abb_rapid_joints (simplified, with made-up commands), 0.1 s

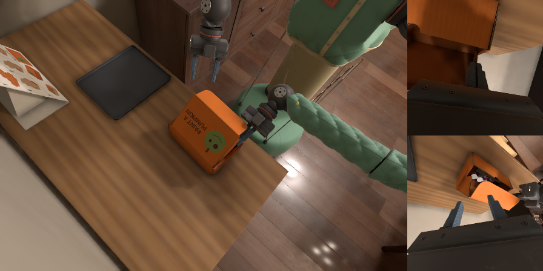R joints 120 56 -125 133 71 -50 41, 649 -174 223, 42 29 -86, -66 74 -7, 56. L joints 81 37 -108 130 3 -88 103, 692 42 114, 91 -5 -41, 6 100 -1, 2. Torso joints 622. Base. Camera 1078 120 866, -38 -21 -90, -67 74 11
T_ROB_R: MoveAbsJ [119.6,55.8,-124.6,133.2,71.4,-49.5,40.9], v10, fine, tool0;
T_ROB_R: g_MoveTo 55.8;
T_ROB_L: MoveAbsJ [80.5,37.0,-107.7,129.9,2.7,-87.7,103.3], v10, fine, tool0;
T_ROB_L: g_MoveTo 1.9;
Set_torso [621.9];
Set_base [0.0,0.0,0.0];

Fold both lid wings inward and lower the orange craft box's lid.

T_ROB_R: MoveAbsJ [120.6,52.7,-124.3,128.8,85.7,-50.2,25.6], v200, fine, tool0;
T_ROB_R: g_MoveTo 63.8;
T_ROB_L: MoveAbsJ [80.5,37.0,-107.7,129.9,2.5,-87.7,103.4], v10, fine, tool0;
T_ROB_L: g_MoveTo 0.1;
Set_base [0.1,0.0,0.0];
